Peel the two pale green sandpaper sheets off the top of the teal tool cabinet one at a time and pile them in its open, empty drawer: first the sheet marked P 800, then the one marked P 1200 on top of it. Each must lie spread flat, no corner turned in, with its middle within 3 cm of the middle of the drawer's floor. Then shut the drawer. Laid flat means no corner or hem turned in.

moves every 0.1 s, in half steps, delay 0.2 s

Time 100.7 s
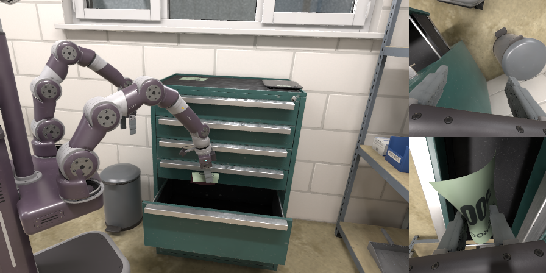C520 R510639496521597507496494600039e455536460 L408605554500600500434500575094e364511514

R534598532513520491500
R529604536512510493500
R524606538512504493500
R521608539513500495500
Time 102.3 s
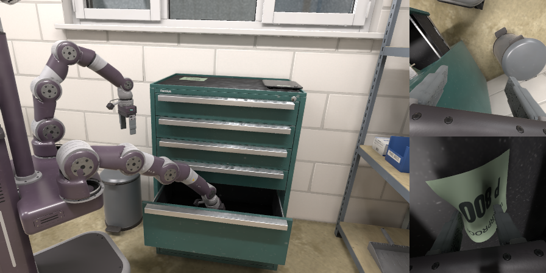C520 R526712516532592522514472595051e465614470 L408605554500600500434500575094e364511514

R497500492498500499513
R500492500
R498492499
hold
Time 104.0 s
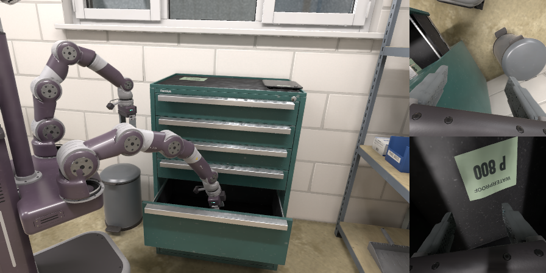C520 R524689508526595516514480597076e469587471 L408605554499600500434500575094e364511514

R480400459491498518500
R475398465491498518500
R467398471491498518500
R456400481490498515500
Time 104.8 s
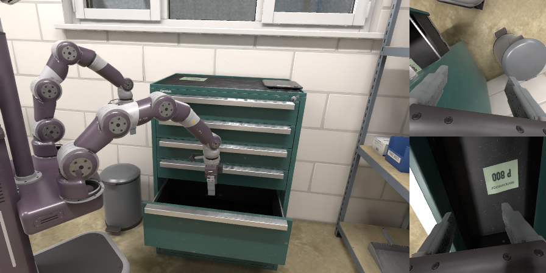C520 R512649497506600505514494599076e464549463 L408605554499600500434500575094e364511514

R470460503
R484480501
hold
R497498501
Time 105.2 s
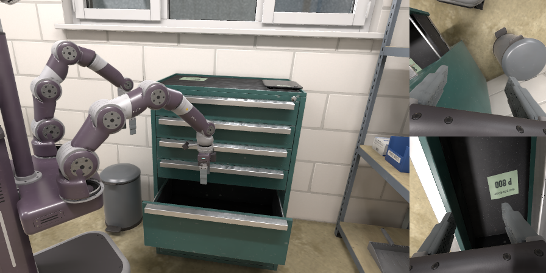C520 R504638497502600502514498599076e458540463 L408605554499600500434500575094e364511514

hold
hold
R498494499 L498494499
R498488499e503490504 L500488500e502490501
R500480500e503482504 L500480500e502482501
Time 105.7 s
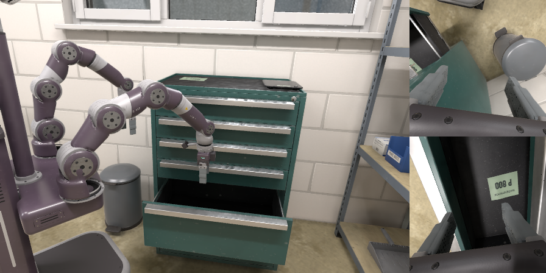C520 R504638498502600502514498599076e457539463 L408605554500600500434500575094e364511514

R500472500e503476504 L498474499e502474501
R499468497e502470501 L498468499e502468501
R498460499e502462501 L498460499e502460501
R498454499e501456503 L499454497e502454501
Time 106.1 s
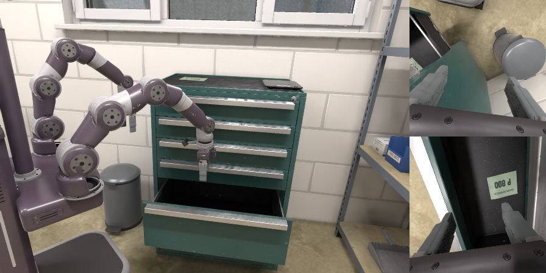C520 R504634498502600502514498599076e457536463 L408602554500600500434500575094e364508514

R498448499e501454503 L499448497e500452500
R498442499e500450500 L498442499e498452499
R498440499e498450499 L500442500e498452499
R498448499e500454500 L500448500e500454500
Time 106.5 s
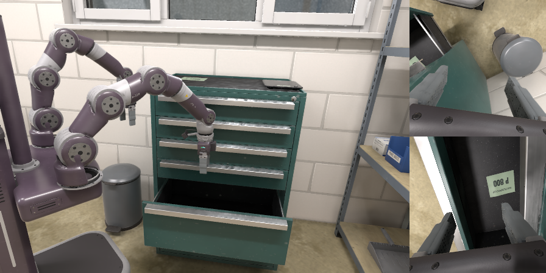C520 R504625498502600502514498599076e457526463 L408592553500600500434500575094e364499514

R500454500e503458504 L498454499e502456501
R500454500e503458504 L498454499e500454500
R500450500e502456501 L498452499e500454500
R498454499e502458501 L498456499e502456501
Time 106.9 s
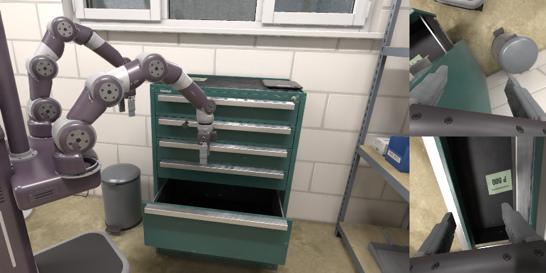C520 R504614498502600502514498599076e457516462 L408582554499600500434500575094e363489514

R498454499e502458501 L498456499e502456501
R498452499e502456501 L500452500e502456501
R498454499e502458501 L498454499e502456501
R499454497e502458501 L498454499e502456501
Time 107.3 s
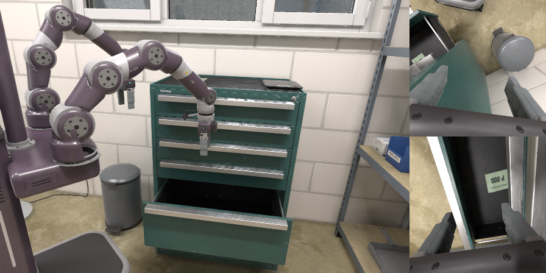C520 R504605498502600502514498599076e457507462 L408572554500600500434500575094e363479514

R500454500e502458501 L498456499e502456501
R498452499e501456503 L498452499e500456500
R498454499e501458503 L498454499e502456501
R498456499e503458504 L498456499e502456501
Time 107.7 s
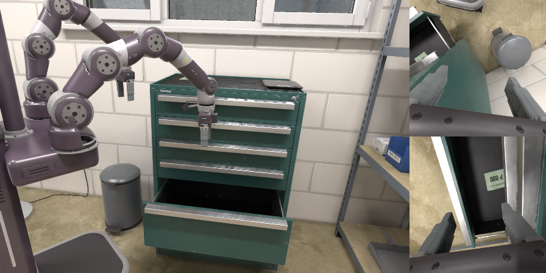C520 R504595498502600502514498599076e457497462 L408563554500600500434500575094e363470514

R498456499e501458503 L498456499e502456501
R498452499e502456501 L500452500e500454500
R498452499e502458501 L498454499e502454501
R498454499e502458501 L498454499e502456501
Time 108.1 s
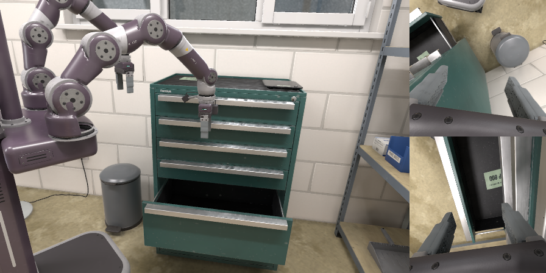C520 R504586498502600502514498599076e457488462 L408554554500600500434500575094e363461514

R498452499e502458501 L498452499e500456500
R499456497e504460502 L498456499e502458501
R499456497e504460502 L499458497e502456501
R498454499e501458503 L499454497e502456501
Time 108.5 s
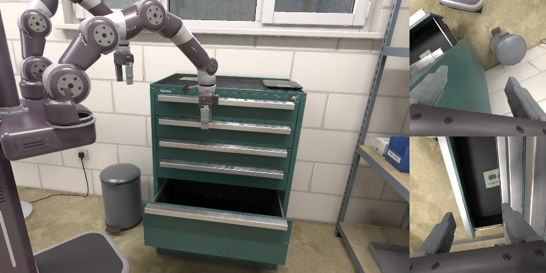C520 R504577498502600502514498599076e457479462 L408544554500600500434500575094e363451514

R498452499e501458503 L498454499e500456500
R498454499e501458503 L498454499e500458500
R498458499e503460504 L498458499e502458501
R498456499e503458504 L498456499e502456501
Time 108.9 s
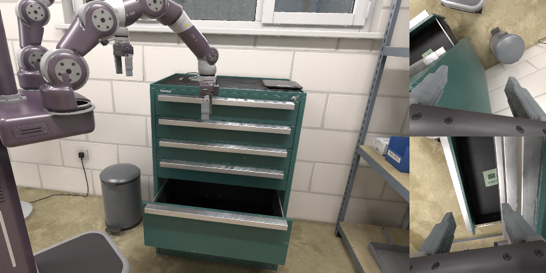C520 R504567498502600502514498599076e457469462 L408535554500600500434500575094e363442513

R498454499e501458503 L498456499e502456501
R498454499e501458503 L498454499e502456501
R498456499e501460503 L498456499e502456501
R498458499e503460504 L498458499e504456502
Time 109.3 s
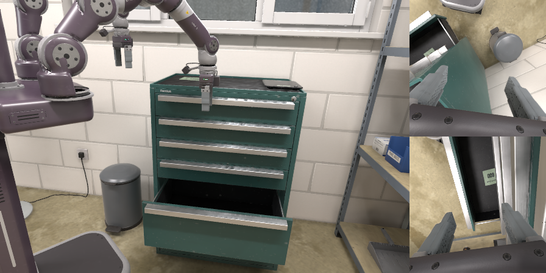C520 R504558498502600502514498599076e457460462 L408526554500600500434500575094e363433514

R498464499e505462504 L498464499e505458504
R498472499e505472504 L498472499e505466504
R498480499e503484504 L498482499e504480502
R498486499e502492501 L498488499e500490500
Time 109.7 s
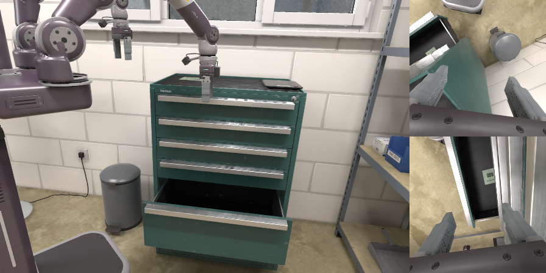C520 R504550498502600502514498599076e457452463 L408518554500600500434500575094e364424514

hold
hold
hold
L510500507502500496494
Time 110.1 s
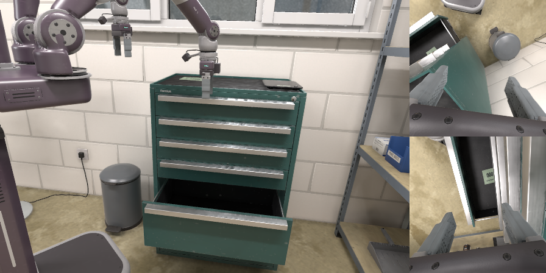C520 R504548498502600502514498599076e457449463 L408515554500600500434500575094e364421514

L524504518505500494480
L543510534509500491500
L561514549511500486483
L575518561513500482500
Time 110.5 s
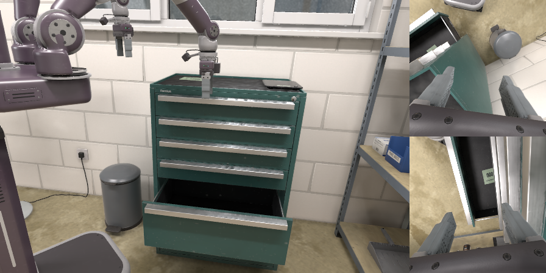C520 R504548498502600502514498599076e457449463 L410516556502600501434500575074e365422515

L582520564516500481482
L584520565517500479500
L584518565517502479484
L585518568517502479500
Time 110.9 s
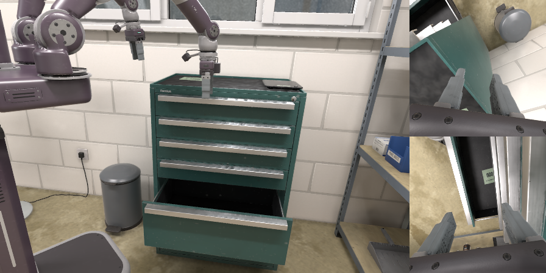C520 R504548498502600502514498599076e457449463 L425520568512599510434500575039e373427522

L585518568519500480487
L583518567516500481500
L581520566515500483496
L581522566514500485500
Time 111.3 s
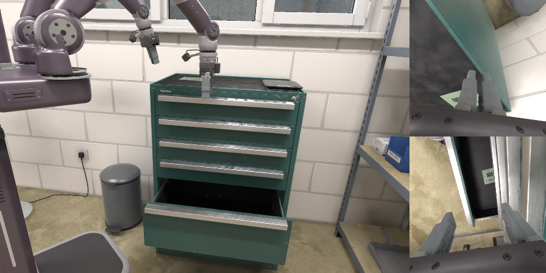C520 R504548498502600502514498599076e457449463 L442525582524595521434500575010e383435530

L582524564512500484495
L576522559511500487500
L568522553509500491500
L552516540506502492500
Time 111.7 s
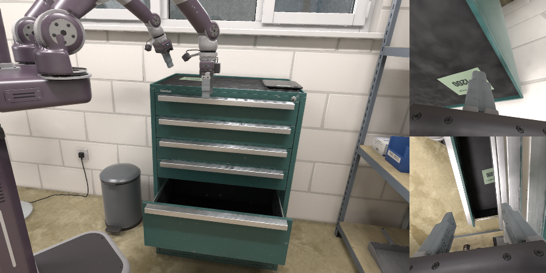C520 R504548498502600502514498599076e457449463 L459530596533590529434500575000e392448538

L533510527
L514502513
hold
hold
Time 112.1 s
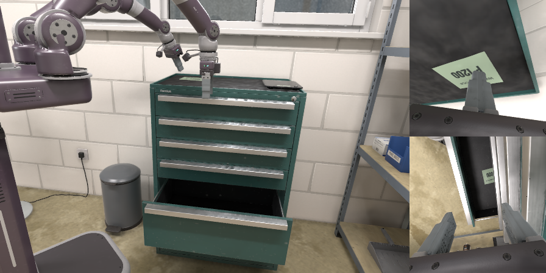C520 R504548498502600502514498599076e457449463 L470534605537587532435500576000e398461543

hold
L502500501
L514510509
L523522516
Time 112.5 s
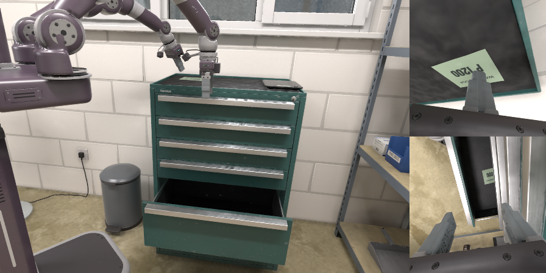C520 R504548498502600502514498599076e457449463 L471534606538587532435500576000e399462543

L526532519
L525534517
L517530511
L508522506
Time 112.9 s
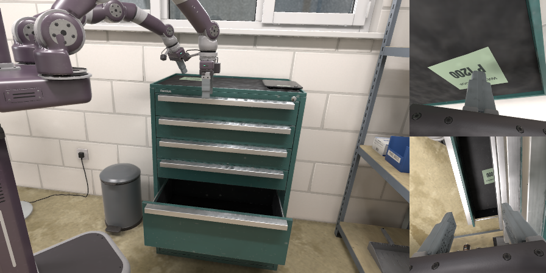C520 R504548498502600502514498599076e457449463 L475538609538587532435500576000e402471546

L502512501
L498506499
hold
L496502498
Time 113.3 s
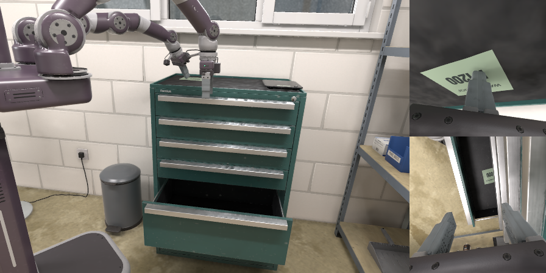C520 R504548498502600502514498599076e457449463 L478544611538587532435500576000e404481547

hold
hold
L496502494
L494504486
L490504475
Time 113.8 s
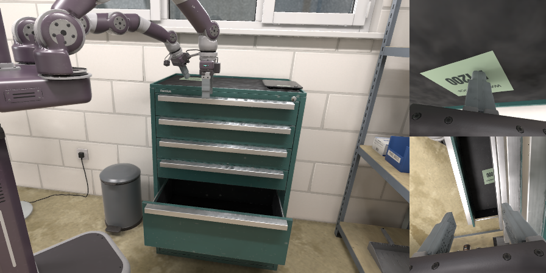C520 R504548498502600502514498599076e457449463 L478544611538587533435500576000e404481547

L489504463
L485504457
L485504453
L484504450
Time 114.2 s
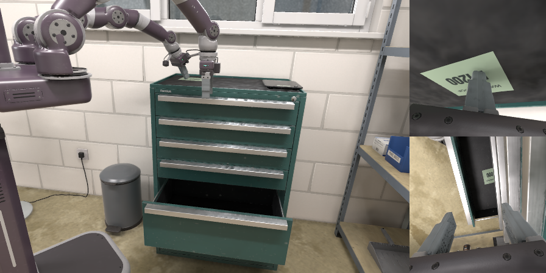C520 R504548498502600502514498599076e457449463 L477544607539586533435500576000e403474545

L484504450499498502500
L483504452
L484504450
L484504450
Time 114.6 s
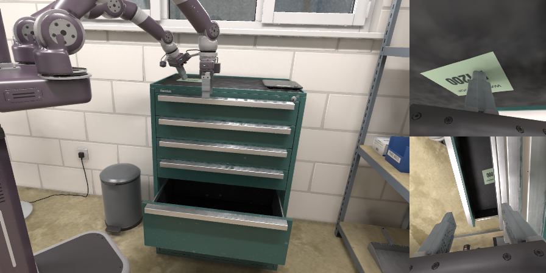C520 R504548498502600502514498599076e457449463 L475544598538586533435500576000e402465540

L484504450
L484504450
L485504453
L486504451
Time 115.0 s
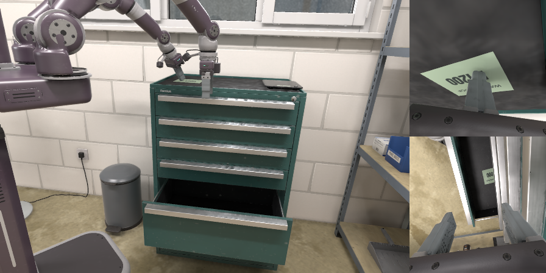C520 R504548498502600502514498599076e457449463 L473544588538586534434500575000e401458535

L484504450
L484504450
L483504452
L483504452
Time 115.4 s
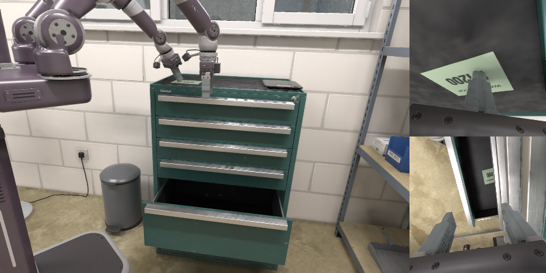C520 R504548498502600502514498599076e457449463 L470544578538586534434500575000e400453530

L484504450
L484504450
L484504450
L485504453
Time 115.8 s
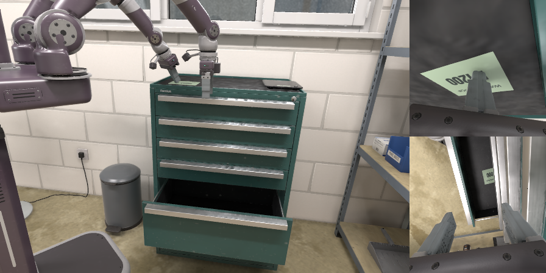C520 R504548498502600502514498599076e457449463 L468544569538586533434500575000e398450524

R498498499 L486504455
L488504461
L489504468
L490504480
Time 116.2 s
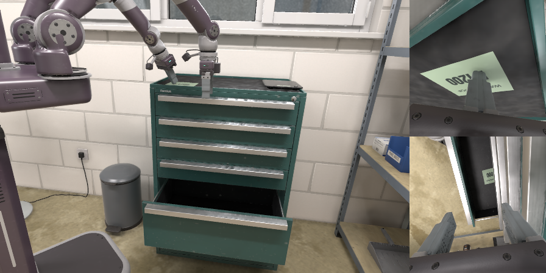C520 R504548498502600502514498599076e457449463 L466544559538586533434500575000e396448519

L494504490
hold
hold
R494492499500494500500 L493488497
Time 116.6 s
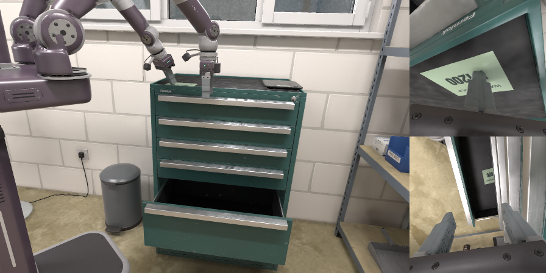C520 R504548498502600502514498599076e457449463 L465544555538586533434500575000e395447517

R488486501501486498505 L489468495500500500510
R480474504503476495500 L479442492497500501507
R473464505503470493503 L460430492495500506514
R471458506503464493500 L428440496489500513500
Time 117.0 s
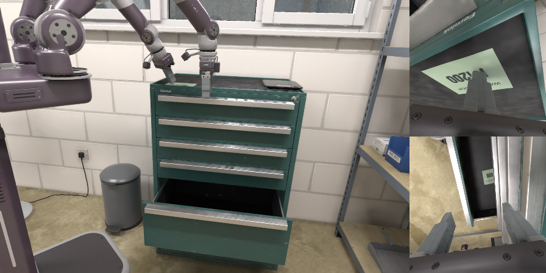C520 R504547498502600502509498600081e456448462 L464541555538586533434500575010e394445516

R470458508503462493503 L399464502484500519540
R471458510506460492500 L382482505479500525522
R470460512505460494503 L378490505478500527523
R472464516503460493500 L376492504478500527500
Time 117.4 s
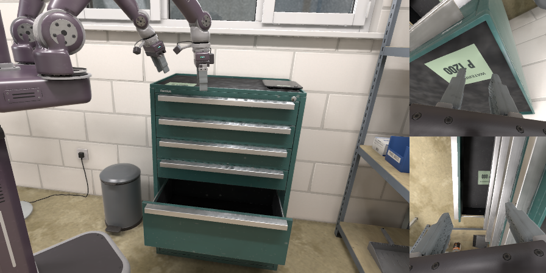C520 R498539499506600506485495599087e450440460 L451530554531591527434500575044e384433515

R472468522503462493500 L376492504478498527519
R472474531505462494500 L380492504478498527500
R474480541505460494503 L388492506479498525508
R477486551506460492500 L413494505484500519500
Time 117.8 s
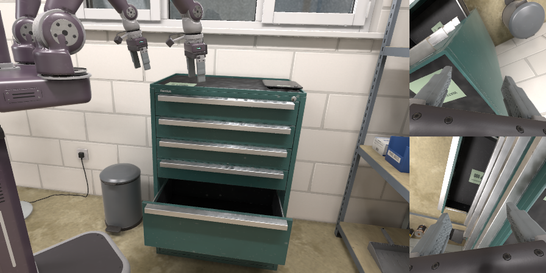C520 R492532502509599512457493590090e444435457 L426528554515598512434500575086e374427517

R478492558506462492500 L439496502490500515500
R479498566505462494500 L469498500496500509500
R480504573505460494500 L489498499
R482510583506460492500
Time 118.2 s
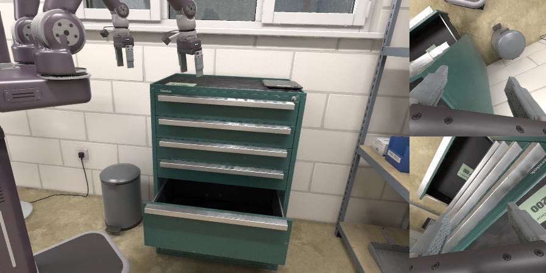C520 R487529513510598518433493574093e440434460 L408527555502600501434501575094e368425518

R483514590506462492500
R482516593506462492500
R482516593506460492500
R482516591506462492500
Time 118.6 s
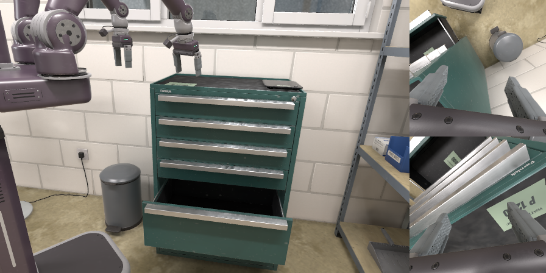C520 R483531529509597524415495552093e441439468 L407527555500600500434500575094e368425518

R486514584505466494500
R488512565504474495500
R492508545506482496500
R497502521505490498500
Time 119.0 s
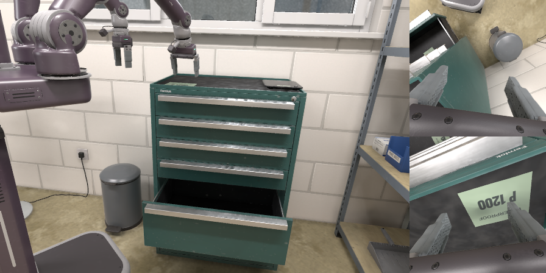C520 R480535548506596529404498527093e442449478 L407527555500600500434500575094e368425518

R497498505503496499500 L497498496
R499498497
hold
hold
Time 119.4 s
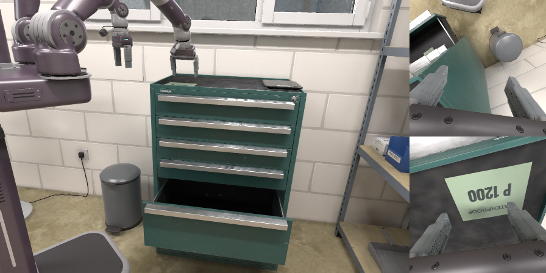C520 R478536554505595532402499518093e442452481 L407527555500600500434500575094e368425518

hold
hold
R500498496
hold
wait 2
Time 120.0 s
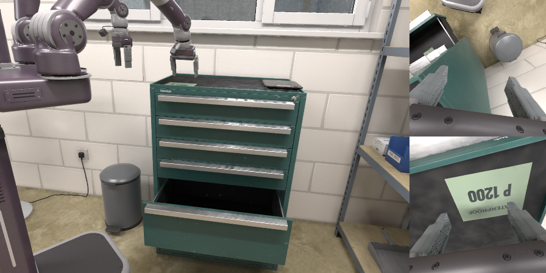C520 R478536554505595532402499518093e442452481 L407527555500600500434500575094e368425518

R501506507
R504520520496500500500
R507532528493500501500
R507538528
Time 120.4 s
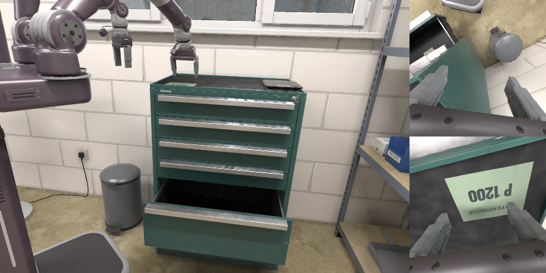C520 R479537555505595531402499518093e442453482 L407527555500600500434500575094e368425518

R505536522497502501500
R502528514
R500520504
R500512500
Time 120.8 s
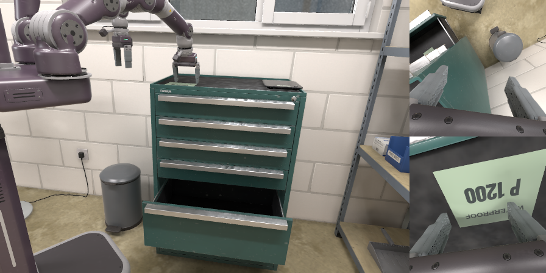C520 R480545561504596527402499519093e444464488 L407527555500600500434500575094e368425518

R499512497
hold
hold
hold
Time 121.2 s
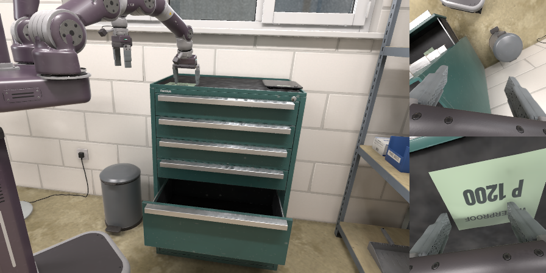C520 R480546561505596528402499519093e445466489 L407527555500600500434500575094e368425518

R499510497
hold
hold
R499510497498500499482
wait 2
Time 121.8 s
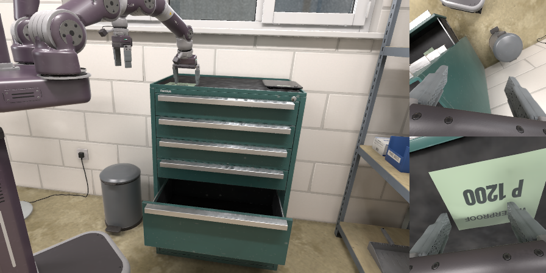C520 R480546561504596528402499519093e445466489 L407527555500600500434500575094e368425518

R502510496500500500500
R502510496500500500490
R502510496500500500490
R499510497498500499490
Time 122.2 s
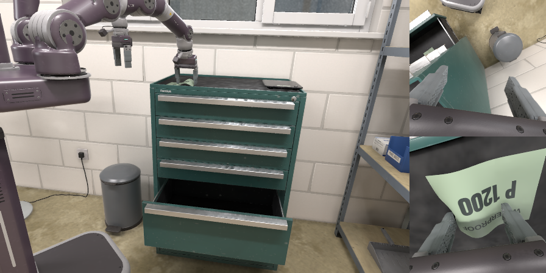C520 R480546561504596528402499519065e445467489 L407527555500600500434500575094e368425518

hold
hold
hold
R497504496500500500494
R497494496
